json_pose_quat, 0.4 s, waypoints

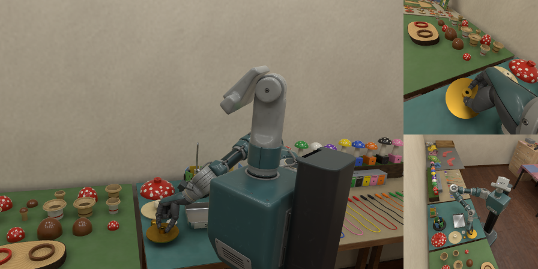R 409 6 43, -7 38 -92, 98 18 0, 9, tips 16 30 124, 16 64 125, 7 45 63, -10 43 56, -22 42 51. Base. Camera -314 581 653, 67 -68 -29, -70 -71 5
{"arm": {"position": [0.409, 0.006, 0.043], "rotation": [0.151, -0.628, -0.754, -0.125], "gripper": 0.009, "thumb": [0.016, 0.030, 0.124], "index": [0.016, 0.064, 0.125], "middle": [0.007, 0.045, 0.063], "ring": [-0.010, 0.043, 0.056], "little": [-0.022, 0.042, 0.051]}, "base": [0.000, 0.000, 0.000]}

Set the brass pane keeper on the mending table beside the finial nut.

{"arm": {"position": [0.409, 0.006, 0.040], "rotation": [0.150, -0.628, -0.754, -0.126], "gripper": 0.000, "thumb": [0.018, 0.046, 0.119], "index": [0.018, 0.048, 0.120], "ring": [-0.010, 0.044, 0.056], "little": [-0.021, 0.042, 0.051]}}
